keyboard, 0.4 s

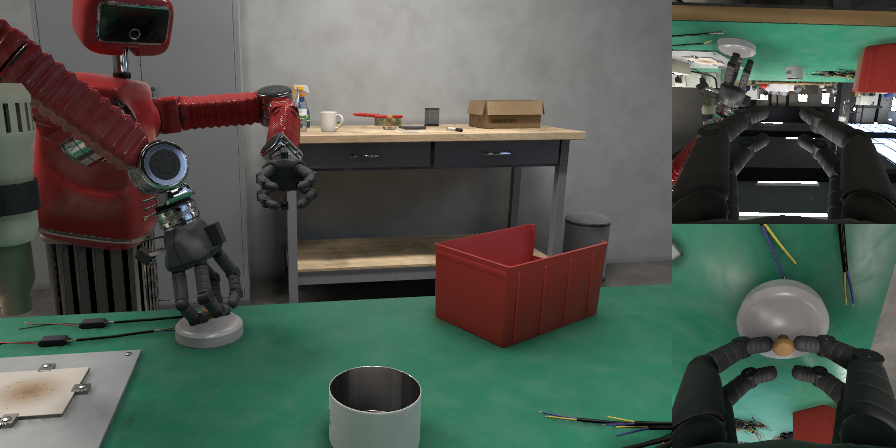R -173 334 799, 35 93 -6, 18 0 98, 19, tips 18 -18 131, 18 17 131, -18 16 131, -18 -16 131. L -91 197 1049, 13 21 -97, 99 0 14, 34, tips 18 25 147, 18 -25 147, -18 -25 147, -18 25 147. Camera 366, 0 23 97, 100 0 0

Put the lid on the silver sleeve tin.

R> thumb 0 -3 0 index 0 1 0 middle 0 -6 0 ring 0 6 0 L> x1
